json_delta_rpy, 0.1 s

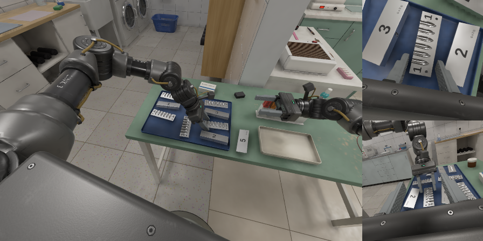R 615 -101 163, -26 97 0, 97 26 0, 68. L 559 80 23, 13 -53 -84, -97 -23 0, 52. Camera 121 29 566, 58 24 -78, 38 -93 0

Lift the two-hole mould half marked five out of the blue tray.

{"left": {"position": {"x": 0.2, "y": 0.0, "z": 6.9}}}
